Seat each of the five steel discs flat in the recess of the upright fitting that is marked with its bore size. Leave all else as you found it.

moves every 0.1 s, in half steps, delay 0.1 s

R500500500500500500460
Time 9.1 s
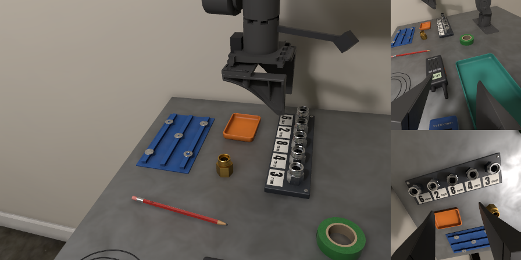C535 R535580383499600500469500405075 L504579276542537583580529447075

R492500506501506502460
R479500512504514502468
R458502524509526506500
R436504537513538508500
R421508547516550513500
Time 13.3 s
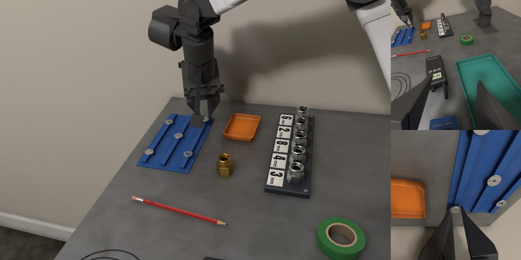C535 R499598405495591541401501485017 L504579276542537583580529447075

R558442418500470500500
R568458412502466499500
R573472408501464497500
R574482407500464500500
R575488404500464500500
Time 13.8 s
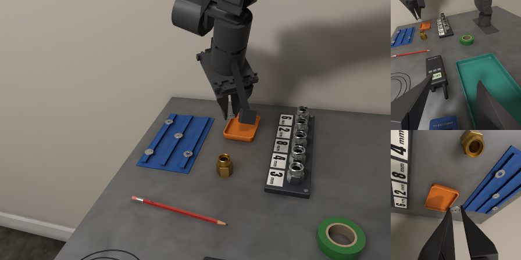C535 R514588385485591538408502460017 L504579276542537583580529447075

R573496405500464500500
R571504409500464500500
R571512412500466500500
R560520422500470500500
R549524434502476499500
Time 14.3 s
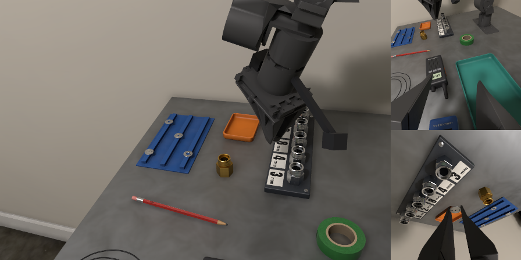C535 R530589364475591533422502437017 L504579276542537583580529447075

R534526457501484497500
R518522477
R509514492500498500500
R503506498
R500502500501500502500
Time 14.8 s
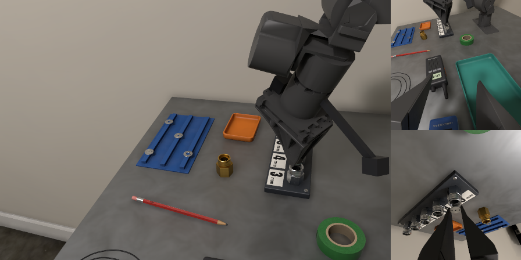C535 R535593358474591531427503432017 L504579276542537583580529447075

hold
hold
R498504501
R498508501
hold
hold
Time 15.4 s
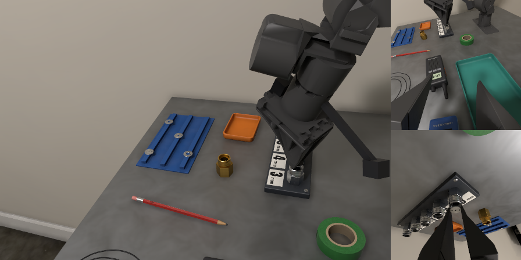C535 R535594358474591531427502431017 L504579276542537583580529447075

hold
R497502502
R494502502
hold
hold
R497500502501500502511
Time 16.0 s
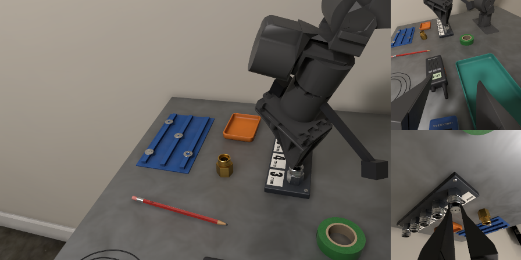C535 R535594358474591531427503431017 L504579276542537583580529447075

hold
hold
hold
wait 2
R486486507498504501500
R470470521498508501500
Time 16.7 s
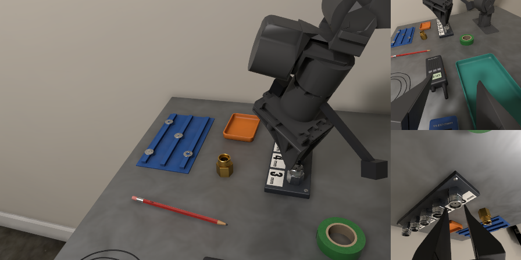C535 R535594359474591532427503432028 L504579276542537583580529447075

R445462540498514501500
R428466557500522500500
R411476569501528502500
R406486572501534502500
R405498573500536500500
